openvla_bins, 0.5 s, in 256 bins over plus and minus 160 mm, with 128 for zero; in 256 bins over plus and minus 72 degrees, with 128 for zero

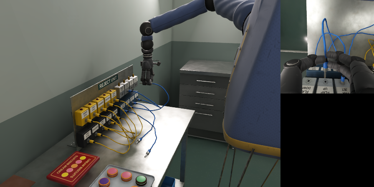R 57 -62 1567, 5 94 33, -40 33 -86, 2, tips 0 -16 159, 15 5 161, -15 12 160. Base. Camera 689, -2 -94 -35

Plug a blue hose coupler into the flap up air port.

98 150 149 128 129 129 0 128 128 128 128 128 128 128 128 128 128 128 128
